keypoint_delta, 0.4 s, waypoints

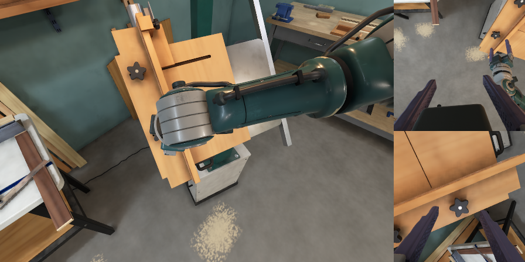R -69 323 248, -25 80 54, -9 54 -84, 70. L -187 -15 90, 0 100 0, 66 0 76, 80. Camera 1476, 0 79 61, 100 0 0

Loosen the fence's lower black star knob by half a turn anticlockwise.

R481546508476466514497490532 L500500500500500500500500500
